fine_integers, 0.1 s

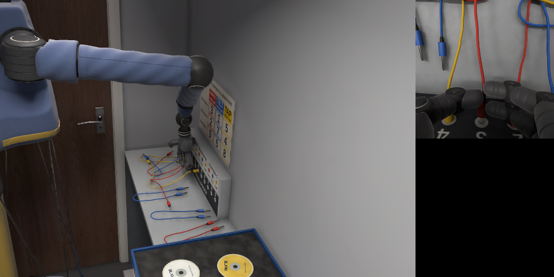R 755 -60 73, 8 -1 -100, 16 99 0, 0, tips 0 -13 159, 15 7 159, -15 12 161. Base. Camera -64 -1661 1144, 45 77 -45, 88 -48 6
75511,-6036,7327,2446,30548,-126,18,0,-1319,15889,1517,695,15930,-1517,1202,16108,0,0,0

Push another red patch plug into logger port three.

76482,-6243,7329,2474,30530,-127,0,0,-1074,15710,1517,678,15910,-1517,790,15922,3,7,1
